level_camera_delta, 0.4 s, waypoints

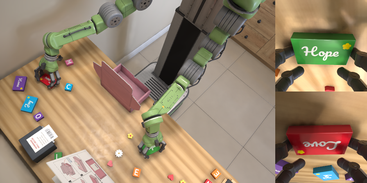R -352 1116 591, -26 87 -41, 85 0 -53, 81, tips 19 -50 147, 18 47 147, -18 34 146, -18 -35 147. L 217 1118 238, 17 93 -34, 90 0 44, 81, tips 18 50 146, 18 -47 147, -18 -36 146, -18 35 146. Base. Camera 1140, 11 89 45, 99 -13 0

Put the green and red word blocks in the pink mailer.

R522445523501501500499t500501500i500500500m500509500r500491500 L493440531500505500499t500500501i500501500m500491500r500509500 B500500500
